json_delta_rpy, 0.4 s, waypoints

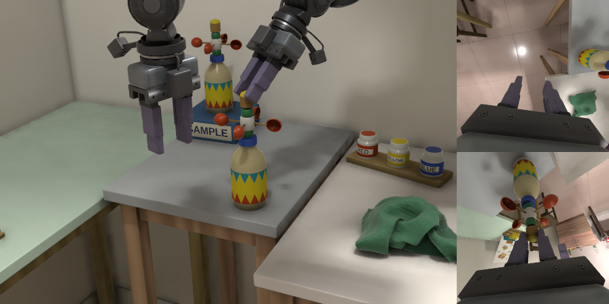R 307 -79 226, 34 58 -74, -86 50 0, 23. L 328 154 223, 0 0 -100, -34 -94 0, 44. Base. Camera -145 859 571, 43 -81 -40, -89 -45 -4

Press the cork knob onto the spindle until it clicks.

{"right": {"position": {"x": -2.3, "y": -2.7, "z": -19.5}, "rotation": {"roll": -1.7, "pitch": 1.0, "yaw": 0.1}, "grip": 0.00}, "left": {"position": {"x": 0.1, "y": -0.1, "z": 0.0}}}
